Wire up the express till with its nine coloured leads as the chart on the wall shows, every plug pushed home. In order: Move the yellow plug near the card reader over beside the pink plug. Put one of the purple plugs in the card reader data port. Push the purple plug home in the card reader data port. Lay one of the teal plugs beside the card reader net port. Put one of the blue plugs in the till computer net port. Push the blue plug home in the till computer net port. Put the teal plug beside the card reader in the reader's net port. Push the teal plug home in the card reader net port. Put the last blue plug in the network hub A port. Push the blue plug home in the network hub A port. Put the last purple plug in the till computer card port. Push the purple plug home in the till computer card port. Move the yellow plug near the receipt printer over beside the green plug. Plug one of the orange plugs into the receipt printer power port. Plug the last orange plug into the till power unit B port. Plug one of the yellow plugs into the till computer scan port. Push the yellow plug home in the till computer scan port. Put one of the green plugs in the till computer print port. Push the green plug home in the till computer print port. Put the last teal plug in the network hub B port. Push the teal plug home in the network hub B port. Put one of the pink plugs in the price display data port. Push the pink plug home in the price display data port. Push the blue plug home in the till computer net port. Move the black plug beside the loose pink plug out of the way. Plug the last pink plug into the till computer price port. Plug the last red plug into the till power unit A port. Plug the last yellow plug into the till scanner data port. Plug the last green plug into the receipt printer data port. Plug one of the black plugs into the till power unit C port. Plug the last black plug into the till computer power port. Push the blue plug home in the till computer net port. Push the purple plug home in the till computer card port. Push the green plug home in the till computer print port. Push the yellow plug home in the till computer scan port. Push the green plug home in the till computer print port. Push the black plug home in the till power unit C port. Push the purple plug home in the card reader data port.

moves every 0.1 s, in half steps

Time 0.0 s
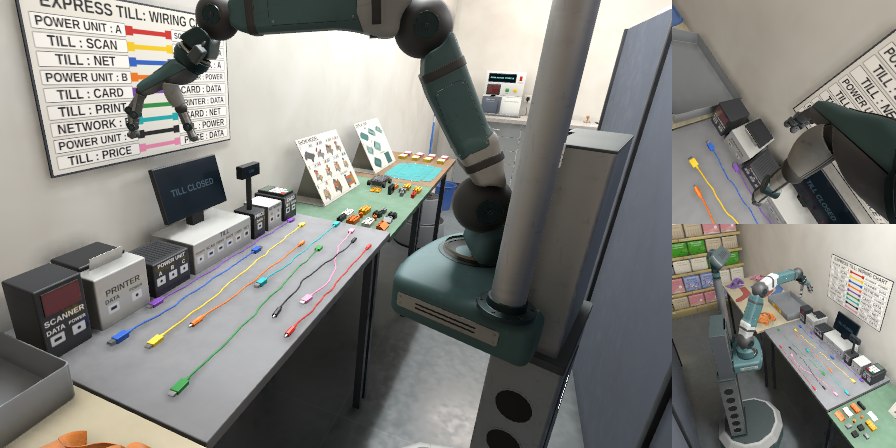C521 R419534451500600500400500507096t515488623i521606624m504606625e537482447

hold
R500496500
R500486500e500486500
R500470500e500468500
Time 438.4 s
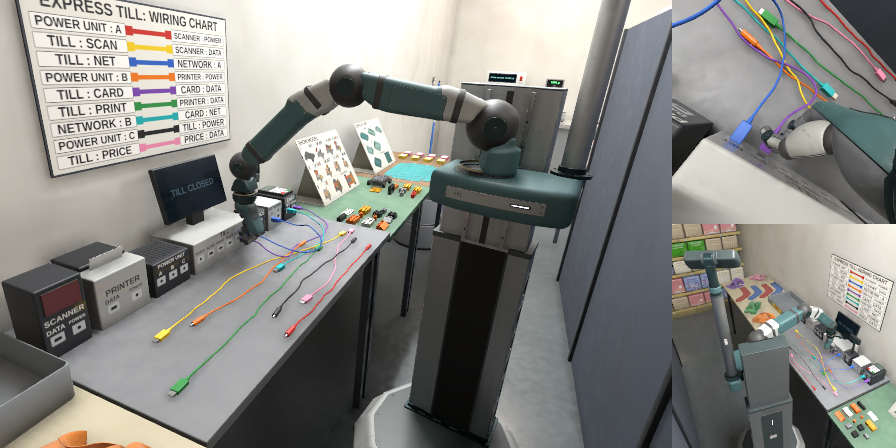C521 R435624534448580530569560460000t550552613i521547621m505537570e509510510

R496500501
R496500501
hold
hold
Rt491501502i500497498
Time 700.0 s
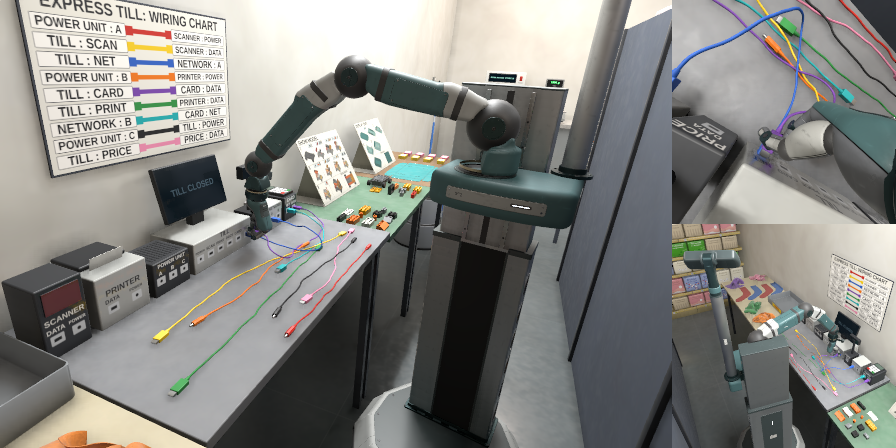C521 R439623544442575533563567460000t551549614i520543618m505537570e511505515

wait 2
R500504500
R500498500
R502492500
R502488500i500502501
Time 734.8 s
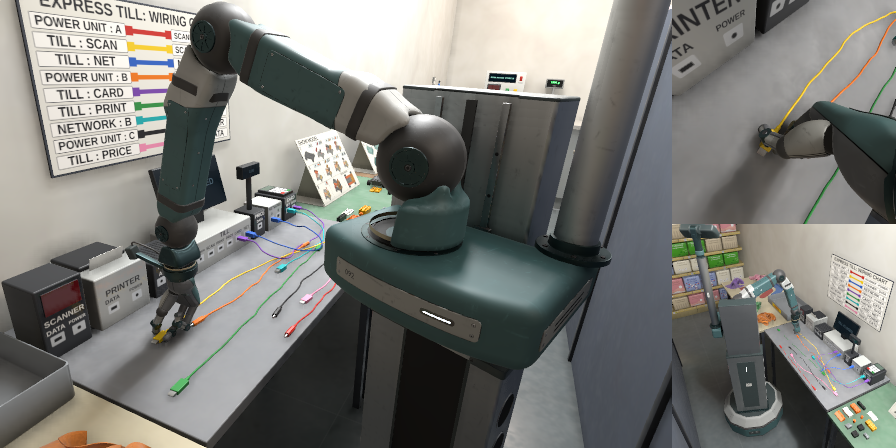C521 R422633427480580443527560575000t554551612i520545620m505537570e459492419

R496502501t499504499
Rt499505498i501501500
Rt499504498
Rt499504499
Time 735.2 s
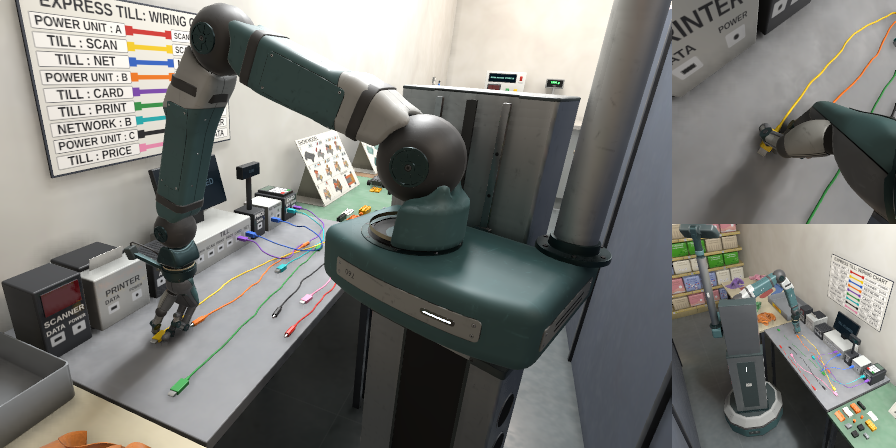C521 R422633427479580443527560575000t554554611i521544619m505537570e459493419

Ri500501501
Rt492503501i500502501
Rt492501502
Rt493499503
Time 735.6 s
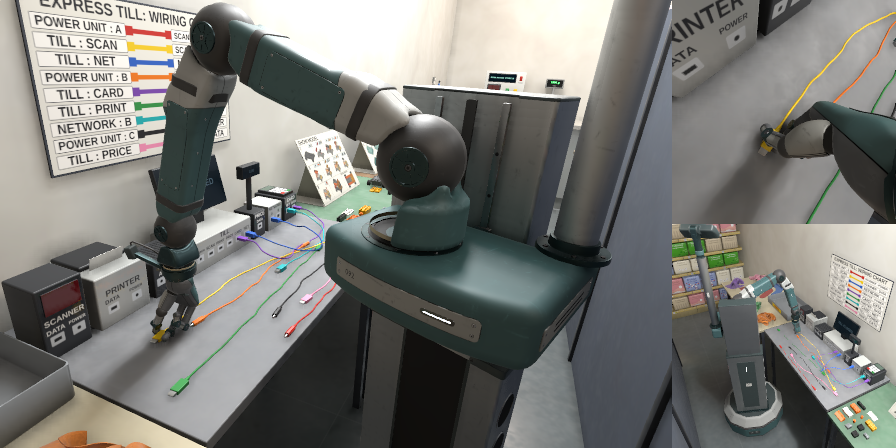C521 R421633427479580444526560575000t552554612i521546620m505537570e459492419

R502502500t495498502i499501500
Rt496497502i499500499
Rt497496503i500499499
Rt497496502
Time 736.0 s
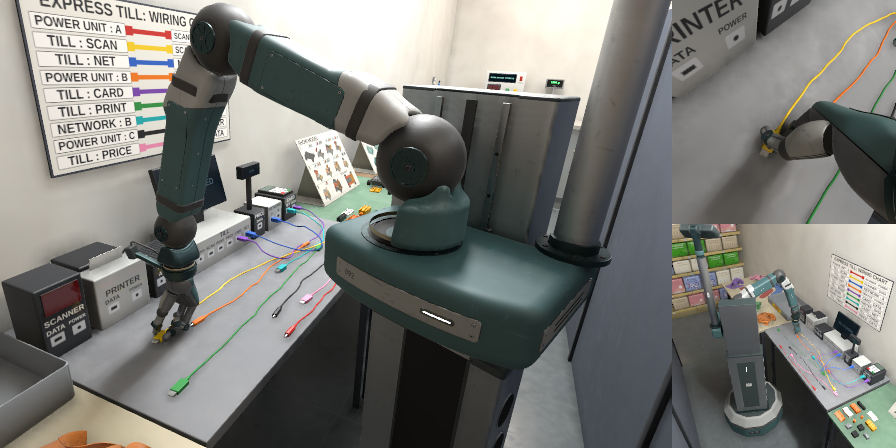C521 R422633427479580444527560575000t550552613i520545619m505537570e459492419

Rt497498502
Ri500500501
Rt497501501i500500501
hold
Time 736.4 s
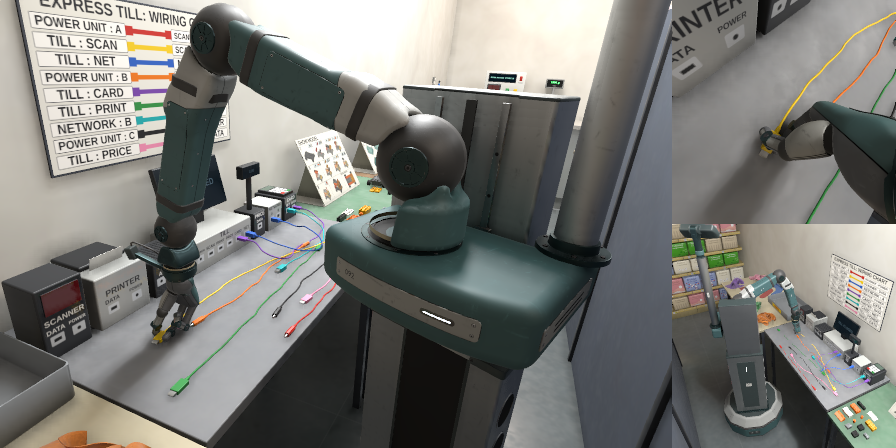C521 R422633427479580443527560575000t550551613i520544619m505537570e459493419

hold
R500486500
R500470500
R501464496500502500500
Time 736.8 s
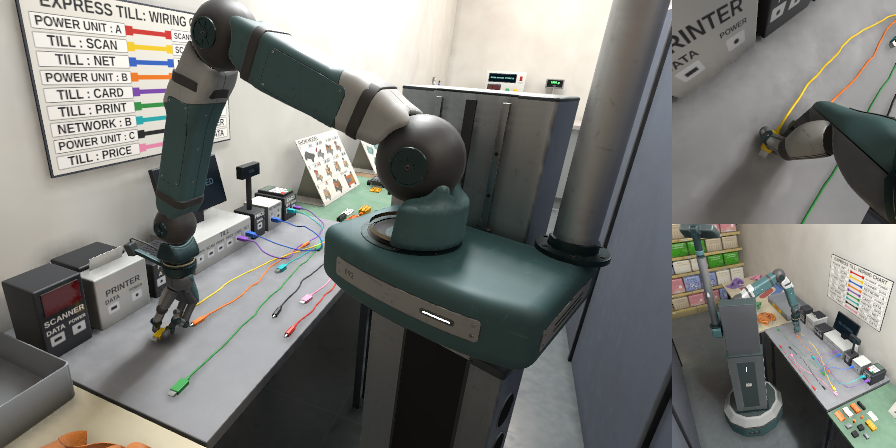C521 R422630427479580443527560575000t550551613i520544620m505537570e460490419

R506468490
R513480478500502500500
R520490466500502500500
R531496451500504500500
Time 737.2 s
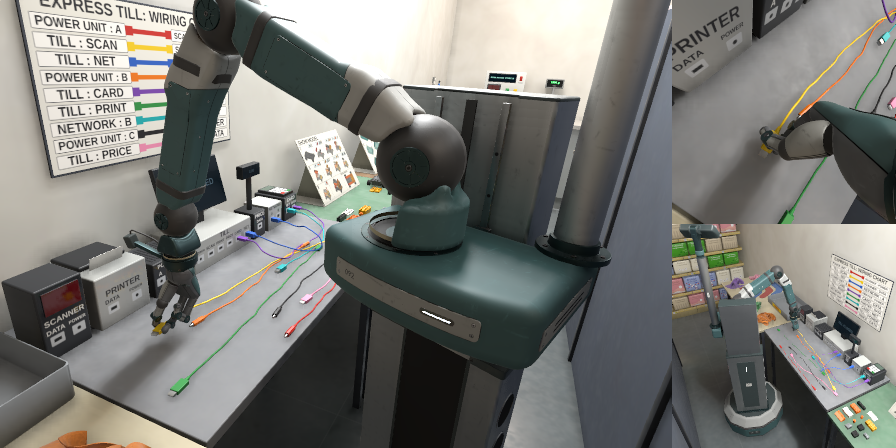C521 R424626423478580444528560575000t550551613i520544620m505537570e462485415

R540498438500504500500
R543496432500506500500
R543496432500506500500
R541496432500506500500
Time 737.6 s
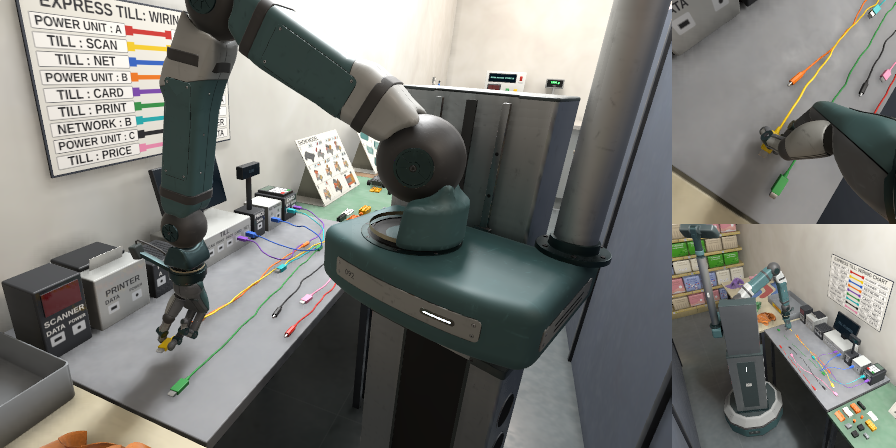C521 R432625411476580445531560574000t550551613i520544620m505537570e462480408

R541498432500506498500
R540498436500506498500
R535500444
R527508458500502500500
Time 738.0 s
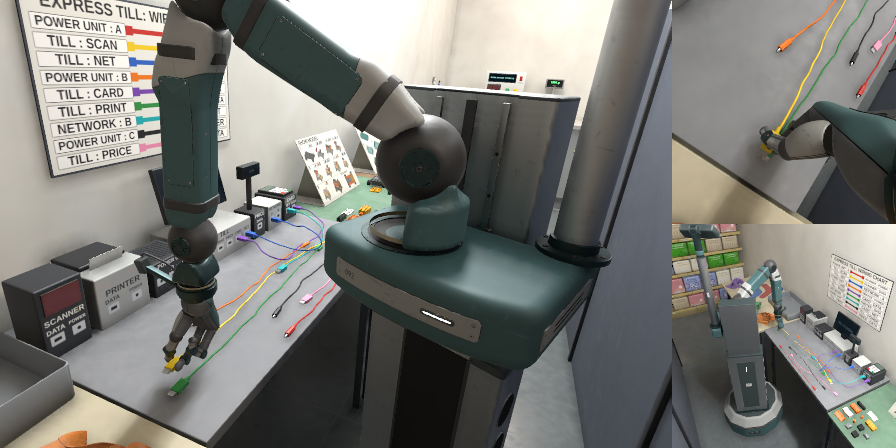C521 R441625395474580446534560572000t550551613i520544620m505537570e461478399

R517516471500502500500
R509524485
R503526495
R500516500
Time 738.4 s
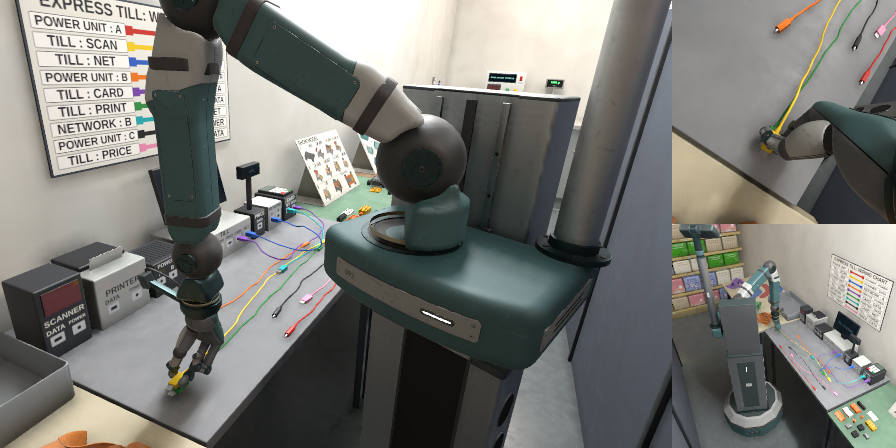C521 R443628391473580446535560572000t550551613i520544620m505537570e458482396

hold
hold
R500504500500504500500t496502500i500502500
R498510500500508500500t496503500
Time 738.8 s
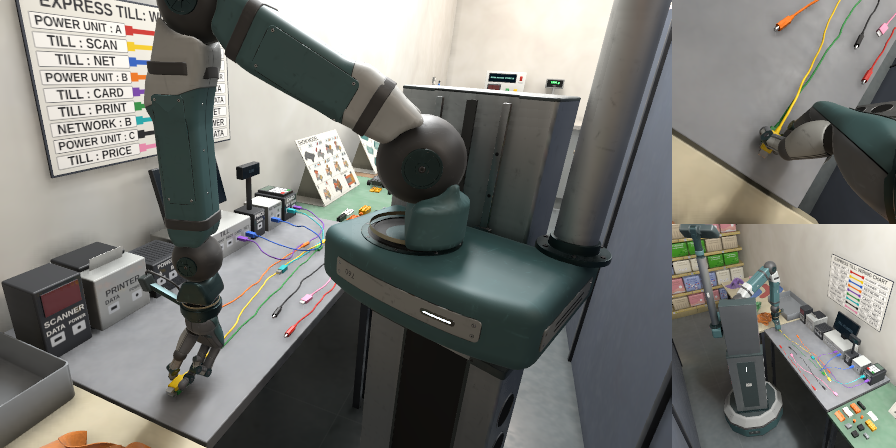C521 R443630391473580446536560571000t550552613i520544620m505537570e457483396

R500510500t496504500
R500508500
R500508500500502498500t497502500
R500508500
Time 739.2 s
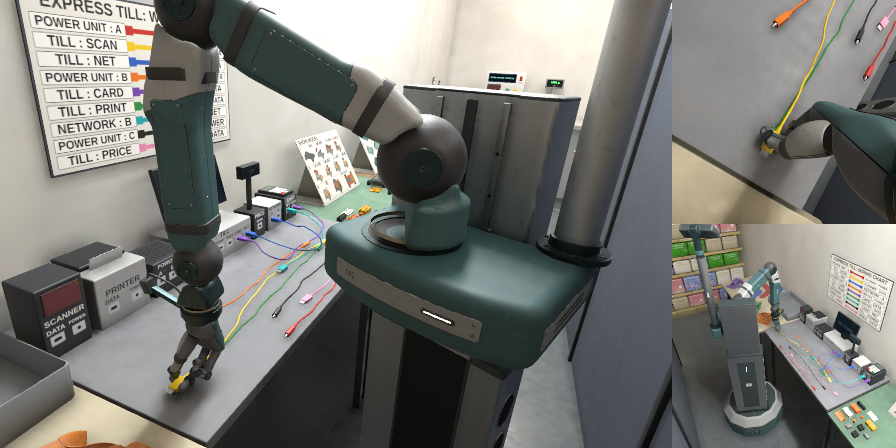C521 R443631391471580447538560570000t550553613i520544619m505537570e456484396

R500510500
R500510500
R500510500
R500510500
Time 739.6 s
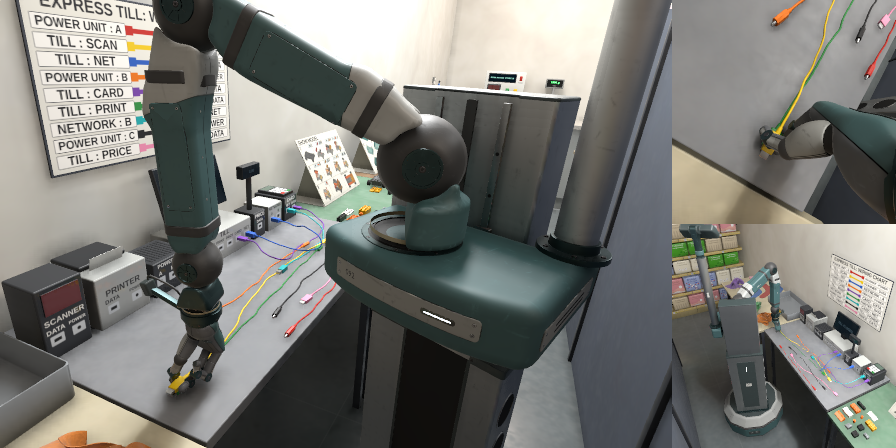C521 R443632392471580447538560570000t551552613i520543618m505537570e456485396

hold
hold
R500506498
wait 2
R500498498
R500490498
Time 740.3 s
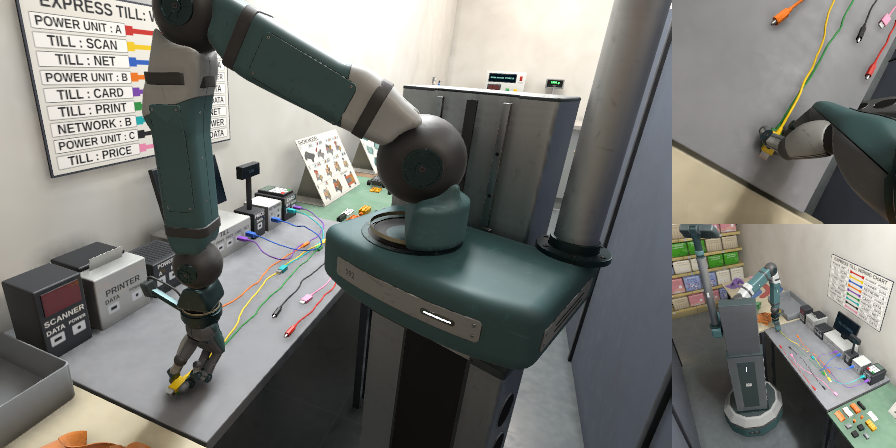C521 R443632392471580447538560570000t551552613i520544618m505537570e456485396

R500486500i500502501
R502484500i500499499
R502488500i500496498
R500496500
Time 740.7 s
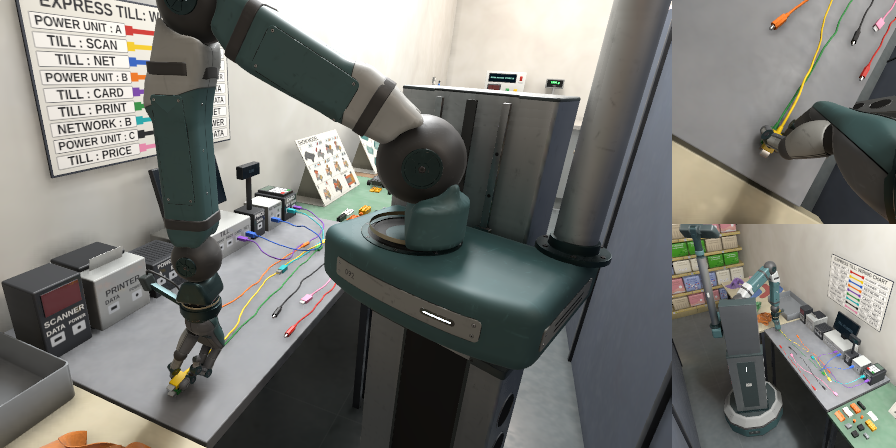C521 R443630391471580447538560570000t550553613i520547620m505537570e458482396

hold
hold
Rt495502501
hold
hold
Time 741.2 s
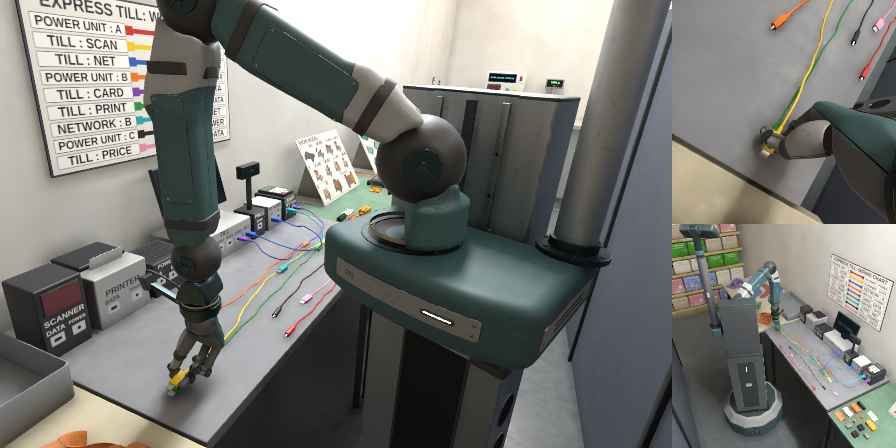C521 R443630391472580447538560570000t550553613i520546619m505537570e457482396

hold
Rt496502500
hold
hold
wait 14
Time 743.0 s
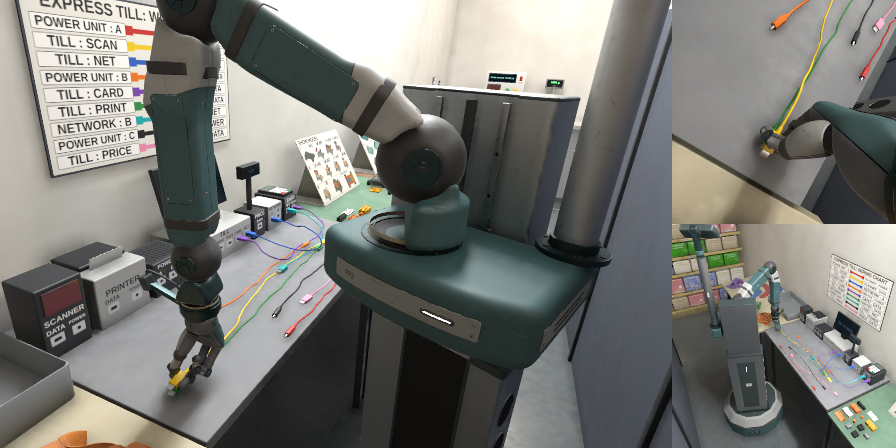C521 R443630391472580447538560570000t550553613i520546620m505537570e457482396

Ri500495497
Ri500493496
hold
Ri500493496
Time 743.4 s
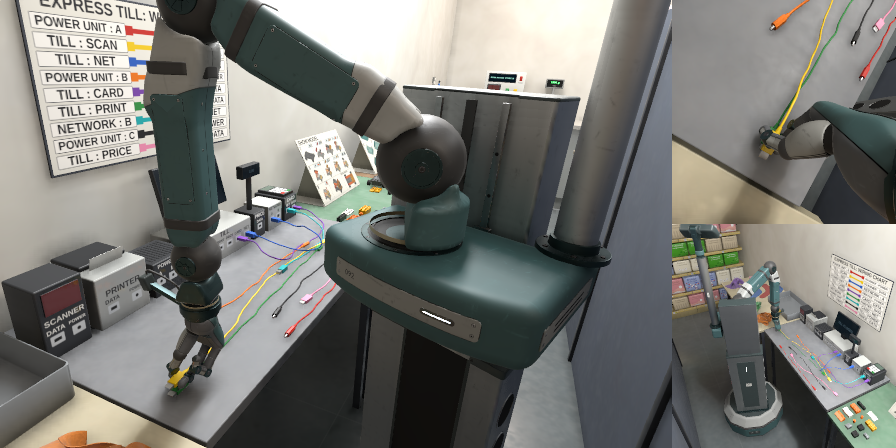C521 R443630391472580447538560570000t552551613i521543618m505537570e457482396

Ri499494496
hold
hold
Ri500502500
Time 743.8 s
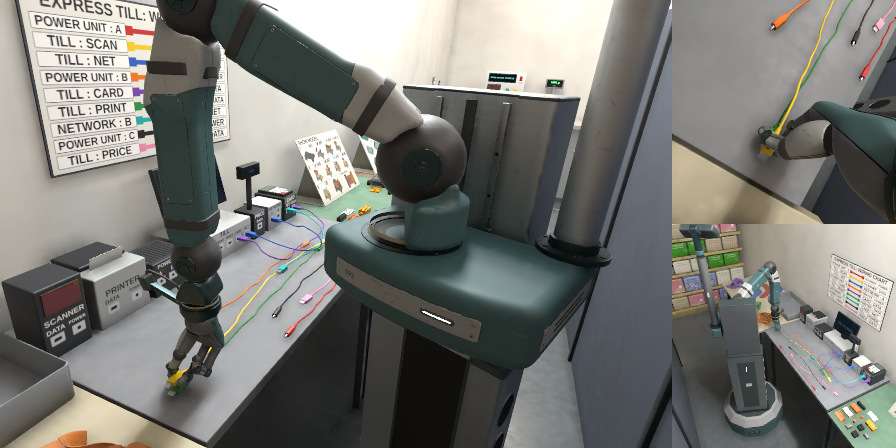C521 R443630391472580447538560570000t553550613i520539615m505537570e457482396

Ri500504501
hold
Ri500503501
hold
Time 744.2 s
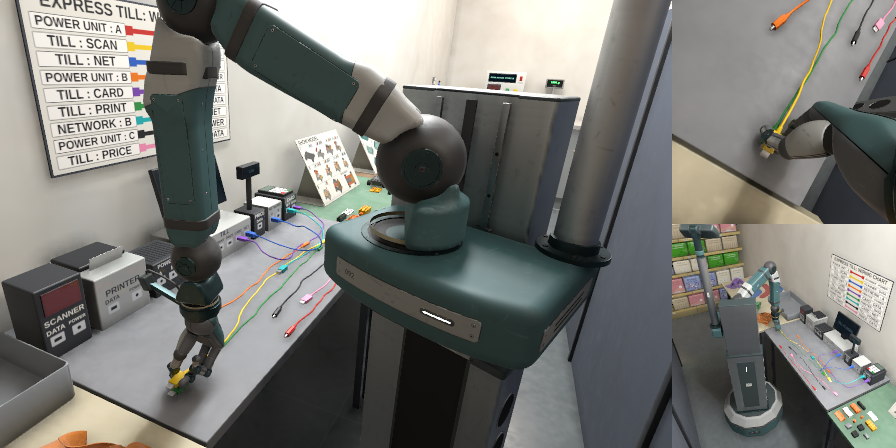C521 R443630391472580447538560570000t551553612i520544617m505537570e457482396

Ri500497499
R501500504
R505500521500498500500
R508500539
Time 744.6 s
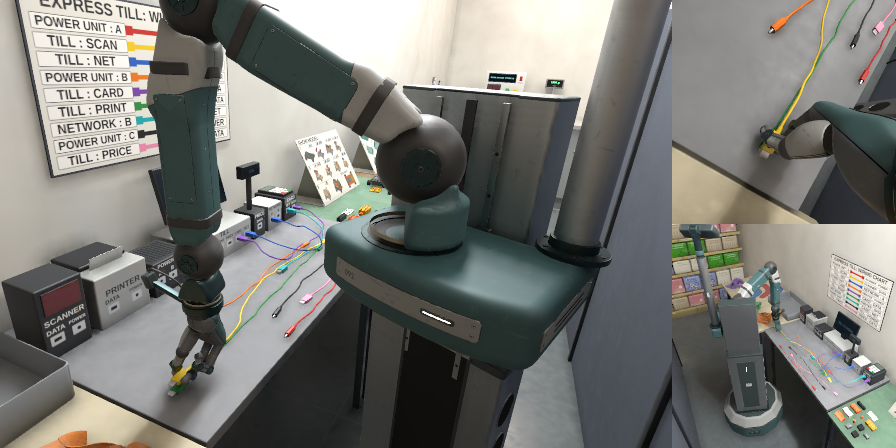C521 R444630394472580447538560571000t551553612i520543617m505537570e458482398

R509500551500496500500
R510500555
R512500555500498500500
R511500553500496500500
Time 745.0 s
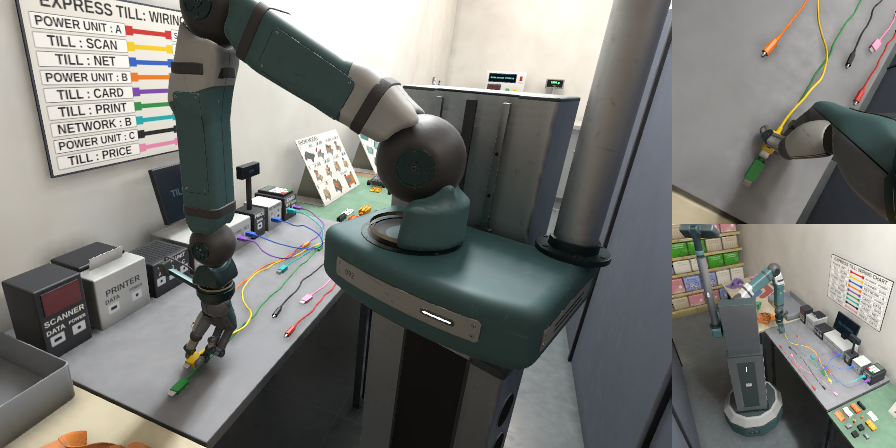C521 R446630406473580446536560571000t551553612i520543617m505537570e460483408

R511500553
R512500555500498500500
R512500555500496500500
R509500553
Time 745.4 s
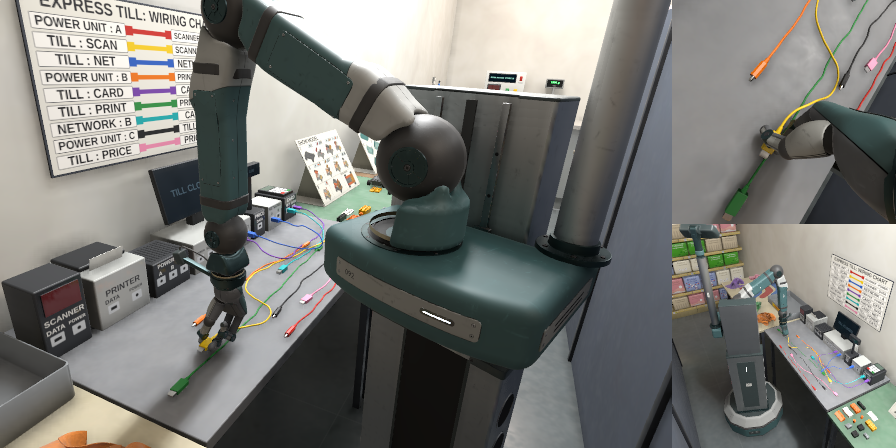C521 R449630418475580445534560572000t551553612i520543617m505537570e464483418

R508500549500498502500
R508500539
R505500521500498500500
R502500508
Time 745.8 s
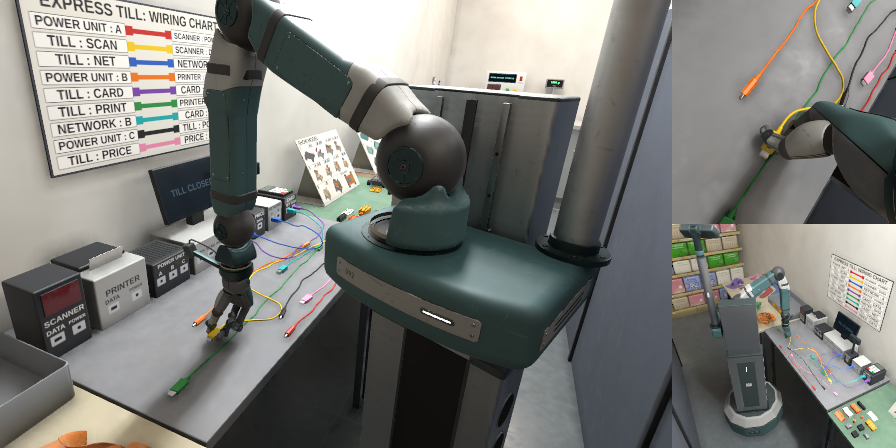C521 R450630425475580445533560573000t551553612i520543617m505537570e467483424

hold
hold
R488486509500514500500
R477472522500528500500
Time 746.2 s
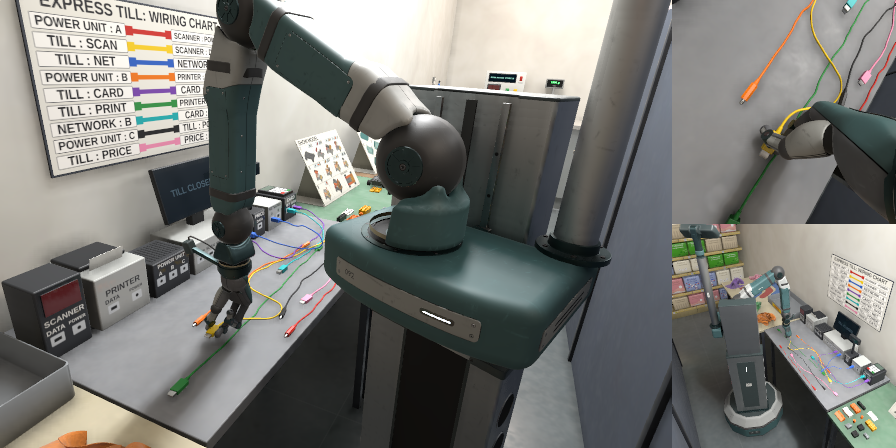C521 R448628426471580447538560570000t551553612i520543617m505537570e468482424

R468462531500538500500
R462458536500544500500
R458456537500546500500
R460456537500548500500
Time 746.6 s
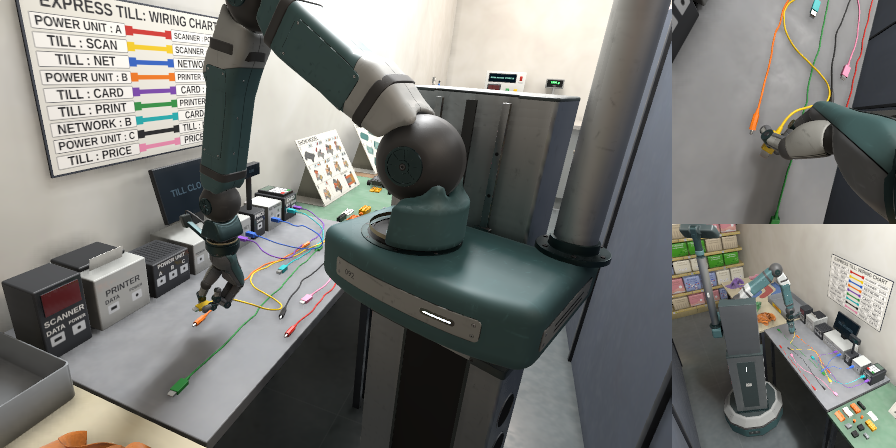C521 R440619434456580459558560554000t551553612i520543617m505537570e472477423

R460456537500548500500
R460456539500548500500
R466466546500546500500
R474476554500546500500
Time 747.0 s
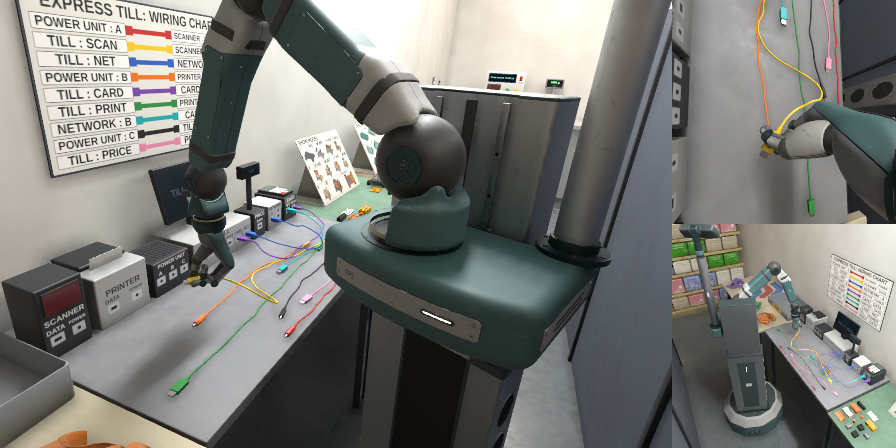C521 R432611443446580475573560534000t551553612i520543617m505537570e474473422

R483488562500546500500
R490496566500546500500
R494502567500544500500
R495504569500544500500
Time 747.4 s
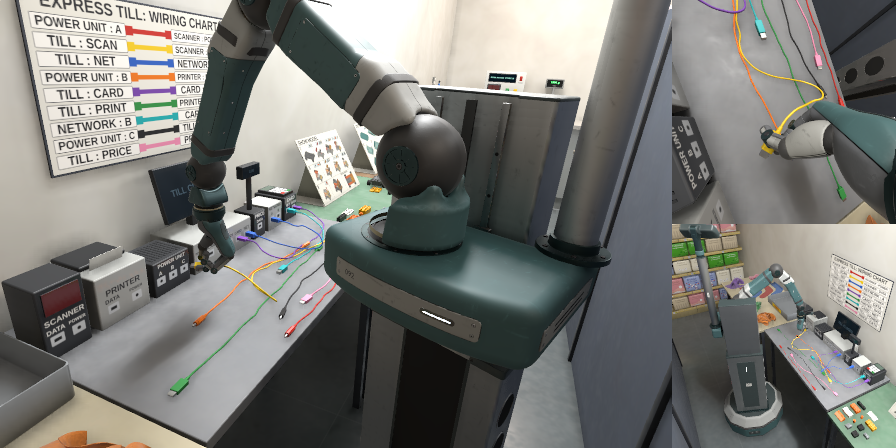C521 R429610460440580497580560504000t551553612i520543617m505537570e475476427

R495502569500544502500
R495504569500542502500
R495506569500538500500
R495510569500534500500
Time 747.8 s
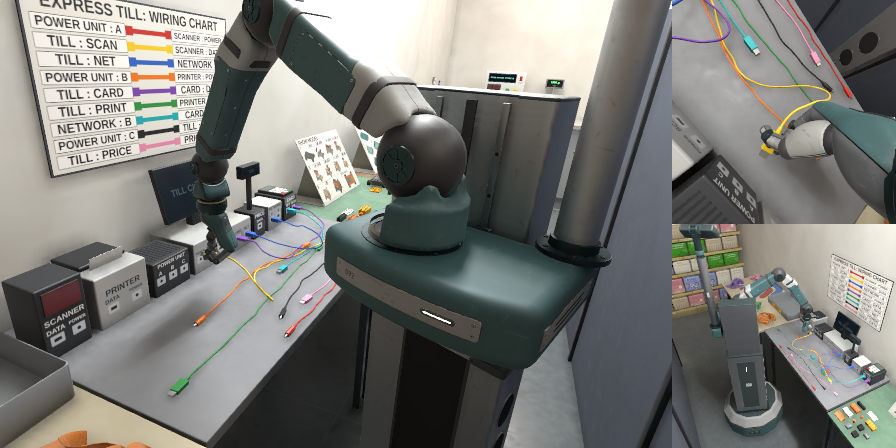C521 R428611476442580515578560480000t551553612i520543617m505537570e476481433

R495514571500530500500
R495516569500526498500
R495520569500522498500
R494522567500520498500
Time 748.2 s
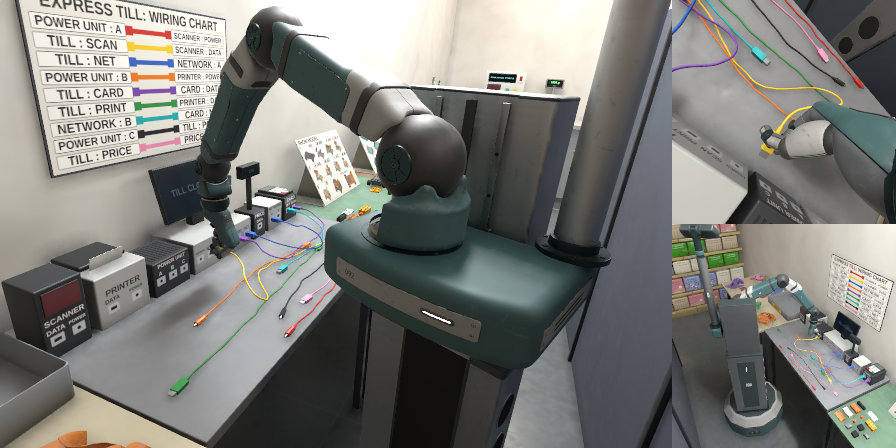C521 R428614489446581524574559467000t551553612i520543617m505537570e475490440

R496520565500518498500
R496520557500516498500
R493526545500512500500
R487532532500508500500
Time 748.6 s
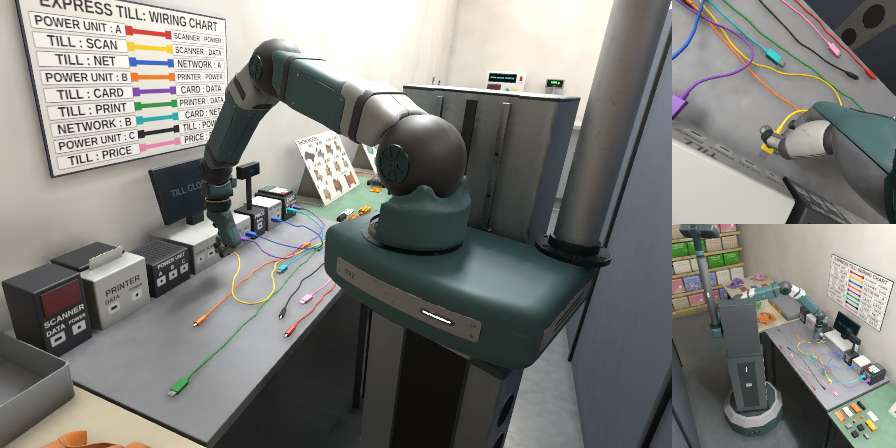C521 R426620503450582529570558457000t551553612i520543617m505537570e475502446

R484532518
R486528510500502500500
R491516504
hold
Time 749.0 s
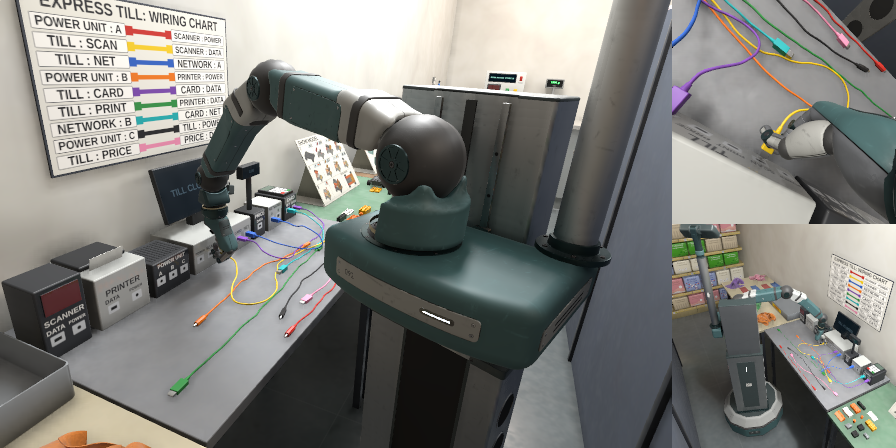C521 R424625505451582530569557456000t551553612i520543617m505537570e474510447

hold
hold
R500500500500498498500i500496498
R500500498498496499500i500495497
R500500498497496497500i499493496
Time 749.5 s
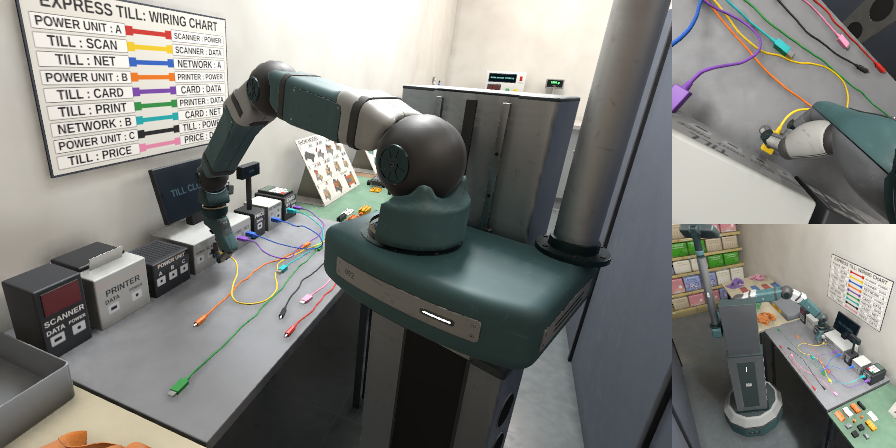C521 R424625505451582529570557456000t552552613i521543617m505537570e474511447

R500498500495496497500i499494495
R500500500497496497500i499496497
Ri500500499
hold
